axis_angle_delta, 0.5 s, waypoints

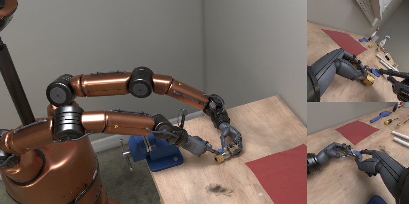R 628 198 56, 3 71 -70, 92 -30 -26, 0, tips 27 65 80, 26 103 97, 4 34 54, -8 32 49. L 709 231 38, 12 -98 -16, -99 -14 8, 10, tips 11 -22 104, 17 -32 96, 4 -57 106, -10 -65 103. Camera 1067 -769 1181, -42 64 -65, 88 47 -10

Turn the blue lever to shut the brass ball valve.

right position: -1.6 1.5 -0.9; rotation: 0.47 0.35 0.81 1.2; thumb: 0.0 0.0 0.0; index: -0.3 -4.3 0.9; middle: 0.0 0.0 0.0; ring: 0.0 -0.1 0.1
left position: 0.9 -1.0 -0.3; rotation: 0.24 0.15 0.96 1.9; gripper: 0.0; thumb: 0.7 -4.2 -2.4; index: 0.0 -0.1 0.1; middle: -0.1 1.5 -0.7; ring: 0.0 0.8 -0.2
